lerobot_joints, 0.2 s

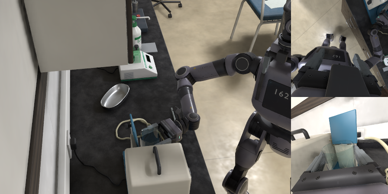R joints 25 59 -42 114 -33 -64 -89, 551 -402 1007, 92 -38 3, -38 -92 0, 86. L joints 159 -7 -107 57 -19 109 -114, 276 -46 1331, 0 0 -100, 0 -100 0, 94. Torso joints 378. Camera 1410 218 2161, -60 -45 -66, -60 80 0
{"right_j1.pos": 24.6, "right_j2.pos": 59.2, "right_j3.pos": -42.3, "right_j4.pos": 113.8, "right_j5.pos": -33.0, "right_j6.pos": -64.0, "right_j7.pos": -88.6, "right_grip.pos": 91, "left_j1.pos": 158.9, "left_j2.pos": -7.1, "left_j3.pos": -106.9, "left_j4.pos": 57.3, "left_j5.pos": -19.1, "left_j6.pos": 108.5, "left_j7.pos": -114.0, "left_grip.pos": 100, "t1.pos": 378.1}

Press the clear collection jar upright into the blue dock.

{"right_j1.pos": 24.6, "right_j2.pos": 59.1, "right_j3.pos": -42.4, "right_j4.pos": 113.8, "right_j5.pos": -33.0, "right_j6.pos": -64.1, "right_j7.pos": -88.8, "right_grip.pos": 81, "left_j1.pos": 158.9, "left_j2.pos": -7.1, "left_j3.pos": -106.9, "left_j4.pos": 57.4, "left_j5.pos": -19.1, "left_j6.pos": 108.5, "left_j7.pos": -114.0, "left_grip.pos": 100, "t1.pos": 378.2}
